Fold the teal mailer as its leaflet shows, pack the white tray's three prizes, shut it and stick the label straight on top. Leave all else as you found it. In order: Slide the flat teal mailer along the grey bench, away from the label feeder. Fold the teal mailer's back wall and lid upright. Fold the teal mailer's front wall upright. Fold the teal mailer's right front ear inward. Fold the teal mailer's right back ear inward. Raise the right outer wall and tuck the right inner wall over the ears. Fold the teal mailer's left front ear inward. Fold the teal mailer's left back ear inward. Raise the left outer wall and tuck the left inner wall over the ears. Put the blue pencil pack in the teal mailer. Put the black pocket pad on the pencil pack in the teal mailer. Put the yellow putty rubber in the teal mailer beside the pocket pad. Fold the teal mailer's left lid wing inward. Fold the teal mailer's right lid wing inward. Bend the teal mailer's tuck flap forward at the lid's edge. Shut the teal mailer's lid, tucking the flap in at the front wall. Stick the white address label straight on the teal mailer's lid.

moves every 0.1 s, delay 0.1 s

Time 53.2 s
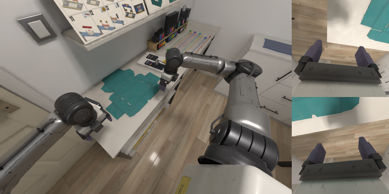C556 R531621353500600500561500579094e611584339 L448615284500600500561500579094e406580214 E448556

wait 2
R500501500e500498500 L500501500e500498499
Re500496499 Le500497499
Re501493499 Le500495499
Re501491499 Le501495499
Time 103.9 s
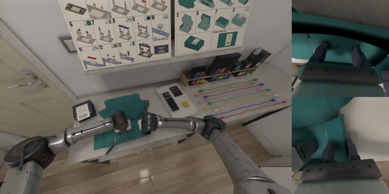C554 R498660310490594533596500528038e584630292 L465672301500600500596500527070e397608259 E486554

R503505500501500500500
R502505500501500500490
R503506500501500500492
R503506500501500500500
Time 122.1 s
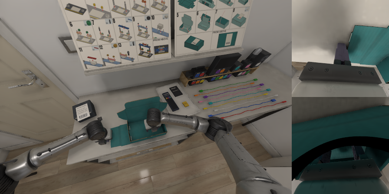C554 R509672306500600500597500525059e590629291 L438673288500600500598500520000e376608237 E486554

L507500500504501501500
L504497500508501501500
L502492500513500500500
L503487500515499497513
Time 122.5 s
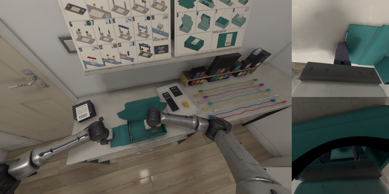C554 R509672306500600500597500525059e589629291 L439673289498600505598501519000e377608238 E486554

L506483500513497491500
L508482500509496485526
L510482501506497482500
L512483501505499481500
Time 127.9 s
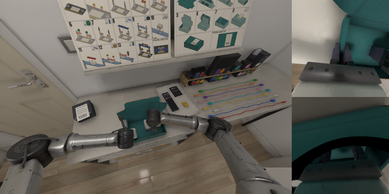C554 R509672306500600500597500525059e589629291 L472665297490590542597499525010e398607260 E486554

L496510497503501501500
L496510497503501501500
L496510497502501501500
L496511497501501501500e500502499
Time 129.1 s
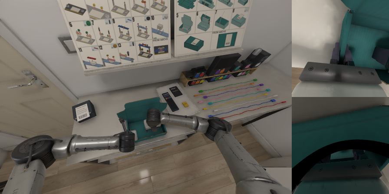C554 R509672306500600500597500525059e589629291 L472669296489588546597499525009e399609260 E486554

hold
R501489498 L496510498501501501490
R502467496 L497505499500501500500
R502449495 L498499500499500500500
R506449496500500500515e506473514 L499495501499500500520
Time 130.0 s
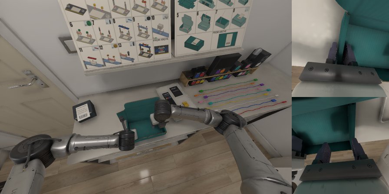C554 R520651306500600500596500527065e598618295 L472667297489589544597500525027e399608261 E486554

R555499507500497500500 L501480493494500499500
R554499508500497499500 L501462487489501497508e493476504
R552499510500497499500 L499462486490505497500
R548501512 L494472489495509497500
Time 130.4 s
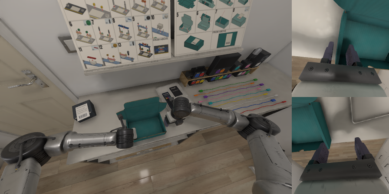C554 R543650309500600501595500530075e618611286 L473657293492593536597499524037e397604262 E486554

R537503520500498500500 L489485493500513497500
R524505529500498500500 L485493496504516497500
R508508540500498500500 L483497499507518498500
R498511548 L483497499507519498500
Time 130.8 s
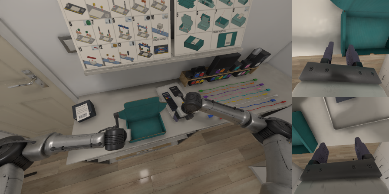C554 R556651318500600500594500533075e629605279 L468651291503593538600495504037e389598257 E486554

R491512552500499500500 L484498498507519497500
R489513553500499500500 L484497498507518497500e474489474
R488513554 L485497498507518497500
R489513554501499499500 L485497499507518497500
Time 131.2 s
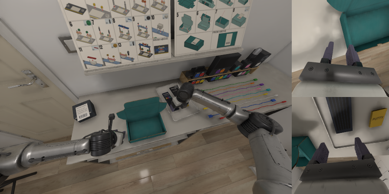C554 R553656339500600499594501534075e619609287 L462649290517588545597493477037e378594247 E486554

R489512554501498499500 L484497498507518497500
R489511550 L484497497507518497500
R492508532e473497515 L485497499507518497500
R496503513 L486497502506518497500
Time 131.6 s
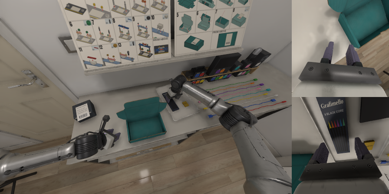C554 R549661360500600499593500536075e603611296 L455648289532582547588493452037e370591235 E486554

L488497507505518497500
L490498514505519497500
L492497524505519498500
L493497530504519498500
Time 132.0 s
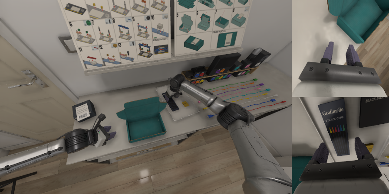C554 R549661361500600500593500536075e600610298 L451647293548577542572494431037e366585229 E486554

L494497534503519498500
L494497535504518498500e511499519
L495497535504518499500e510517515
L496498535503519498500e512526516
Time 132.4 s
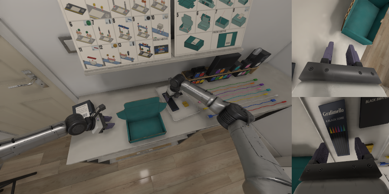C554 R548661361500600500593500536075e600609298 L448645307559574533552497414037e369578236 E486554

L496497536503520498500
L496498536504519498500
L497498525503514498500
hold
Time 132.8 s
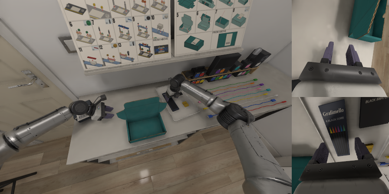C554 R549661361500600500593500536075e600610298 L446645322568571519527500404037e375589243 E486554

hold
hold
hold
hold
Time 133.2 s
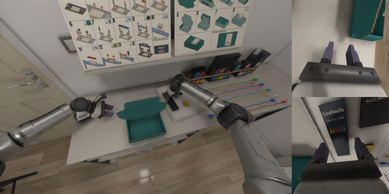C554 R549661361500600500593500536075e600610298 L446644323569571517524500403037e376590245 E486554

R500500501
R500500501 L500500500
hold
R500500501
hold
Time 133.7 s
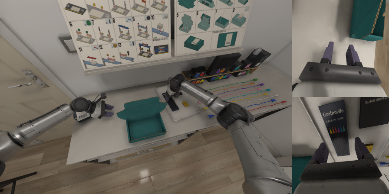C554 R549661362500600500593500536075e600610298 L446644323569571517524500403037e376590245 E486554

hold
R499510501500499500500
R499521501
R499527500500499500500
R499523500
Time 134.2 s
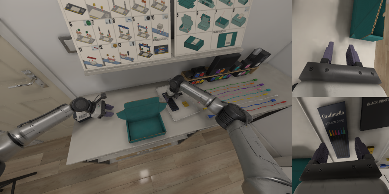C554 R548665362500600500593500537075e598611298 L446644323569571517524500403037e376590245 E486554

R500514500
hold
hold
R501500501500500500478
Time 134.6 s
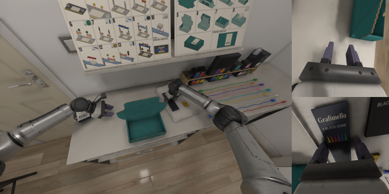C554 R548671362500600500593500537075e597614297 L446644323569571517524500403037e376590245 E486554

hold
R500500500
hold
hold
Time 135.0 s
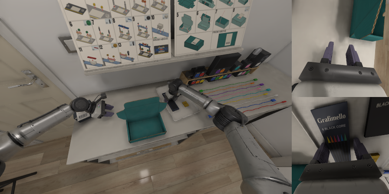C554 R548671362500600500593500537065e597614297 L446644323569571517524500403037e376590245 E486554

hold
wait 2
R500498500500500500496
R500489500
R500478500
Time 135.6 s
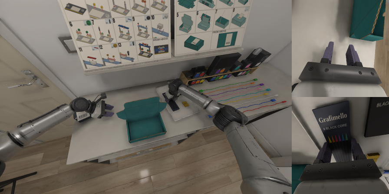C554 R548671362500600500593500537055e597614297 L446644323569571517524500403037e376590245 E486554

R500467501
R500464500
R500475500
hold
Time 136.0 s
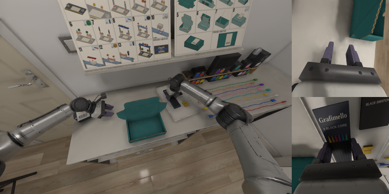C554 R548659362500600501593500537055e599610298 L446644323569571517524500403037e376590245 E486554

hold
hold
hold
hold
R505497479500492500500
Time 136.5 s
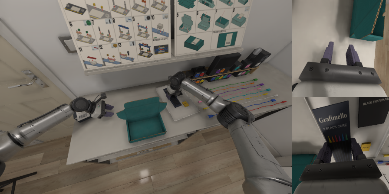C554 R548657362500600500593500537055e600609298 L446644323569571517524500403037e376590245 E486554

R510494457500484500500e538495482
R516493445500480500500e546494476
R515493445499480500500e541494475
R513493446499480500500e537493475
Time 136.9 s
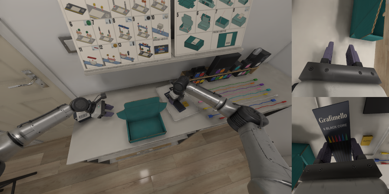C554 R552655349500600501585499553055e612607293 L446644323569571517524500403037e376590245 E486554

R513493446499480500500
R513494446499480500500
R511493448499480500500
R502494454499480500500
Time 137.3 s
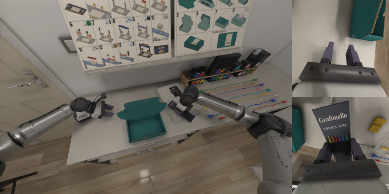C554 R557653327500600501567499574055e626604282 L446645323569571517524500403037e376590245 E486554

R492495461499480500500
R477497472499481500500
R465499480500481500500
R455500487500480500500
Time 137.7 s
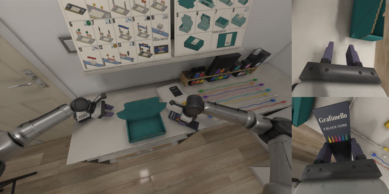C554 R555650311500600500544500590055e630603279 L446645323569571517524500403037e376590245 E486554

R451500490500480500500
R450500492500480500500
R451500492500481500500e458510526
R450501491500481501500
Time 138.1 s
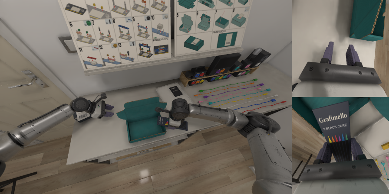C554 R536651306500600500517500599055e615610289 L446645323569571517524500403037e377590245 E486554

R451500491500481500500
R451501491500481500500
R452501494500482500500
R458505500500486500500
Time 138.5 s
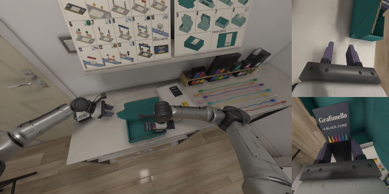C554 R515651302500600500490500599055e597613298 L446644323569571517524500403037e376590245 E486554

R465509506500491501500
R476518509
R485527508
R493535505
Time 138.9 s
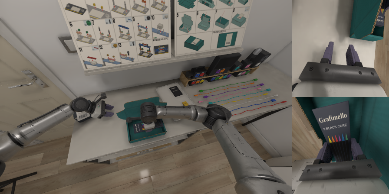C554 R501655304500600500475500597055e582616301 L446644323569571517524500403037e377590245 E486554

R498538501
R501532500
R501522500
R500510500
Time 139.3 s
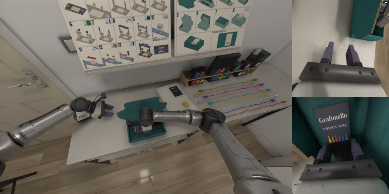C554 R499669305500600500475500597055e581622298 L446644323569571517524500403037e376590245 E486554

R500503500500500499515
hold
R500501500500500500500
hold
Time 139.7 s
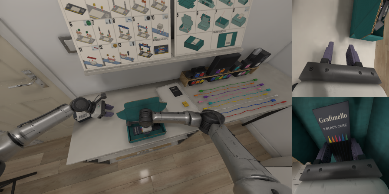C554 R499671305500600500475500597055e580623298 L446644323569571517524500403037e376590245 E486554

R500500500
hold
hold
hold
hold
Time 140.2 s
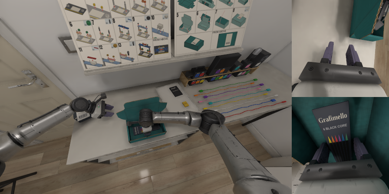C554 R499672305500600500475500597070e580623298 L446644323569571517524500403037e376590245 E486554

R501477498
R502455496
R508447497500502500500
R516458499500506500522
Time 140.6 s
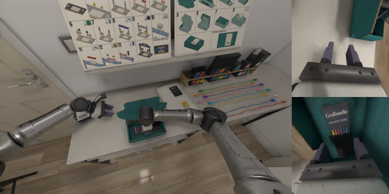C554 R499660304499600500475500597070e581620299 L446644323569571517524500403037e376590245 E486554

R533474502500512500500e530485499
R547489506500517500500e545489491
R556498508499520499500
R557499509499520499500
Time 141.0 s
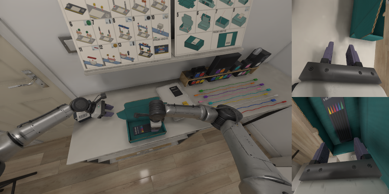C554 R514651305499600501494499600075e593613299 L446644323569571517525500403037e376590245 E486554

R556499509500520500500
R555499509500520500500
R556499508500521500500
R556499508500521500500
